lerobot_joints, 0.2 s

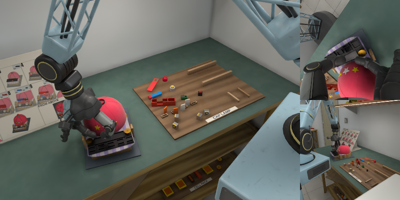R joints -26 40 0 106 0 48 1, 580 257 80, -21 -10 -97, 88 41 -24, 24, tips 0 -23 158, 30 124 157, 0 23 162, -30 124 157. Torso joints 553. Camera 77 481 656, 56 -52 -64, -71 -70 -6
{"j1.pos": -25.9, "j2.pos": 39.9, "j3.pos": 0.2, "j4.pos": 106.2, "j5.pos": 0.3, "j6.pos": 47.5, "j7.pos": 0.9, "grip.pos": 15, "thumb_x.pos": 0.0, "thumb_y.pos": -23.5, "thumb_z.pos": 158.0, "index_x.pos": 30.3, "index_y.pos": 123.9, "index_z.pos": 157.3, "middle_x.pos": 0.0, "middle_y.pos": 23.4, "middle_z.pos": 161.8, "ring_x.pos": -30.3, "ring_y.pos": 124.4, "ring_z.pos": 157.2, "t1.pos": 552.7}

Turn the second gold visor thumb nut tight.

{"j1.pos": -25.8, "j2.pos": 41.0, "j3.pos": 0.2, "j4.pos": 103.9, "j5.pos": 0.2, "j6.pos": 48.9, "j7.pos": 0.8, "grip.pos": 14, "thumb_x.pos": 0.0, "thumb_y.pos": -23.6, "thumb_z.pos": 158.2, "index_x.pos": 30.3, "index_y.pos": 123.4, "index_z.pos": 157.7, "middle_x.pos": 0.0, "middle_y.pos": 21.4, "middle_z.pos": 161.1, "ring_x.pos": -30.3, "ring_y.pos": 123.9, "ring_z.pos": 157.9, "t1.pos": 552.9}
